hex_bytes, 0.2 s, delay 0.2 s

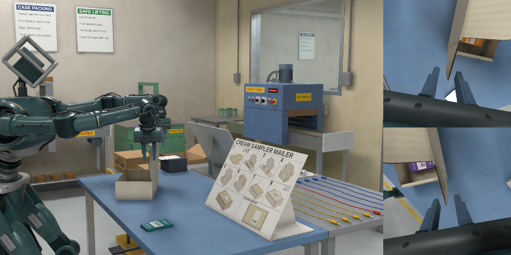R -173 330 1664, 1 97 25, 100 0 -2, 28. L -161 330 2007, -1 97 -26, -100 0 4, 30. Base. Camera 1327, 0 13 99, 100 1 0

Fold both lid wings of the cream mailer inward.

8038008028067FC7FFCD68007FE8087FB7FB809CA4800800800
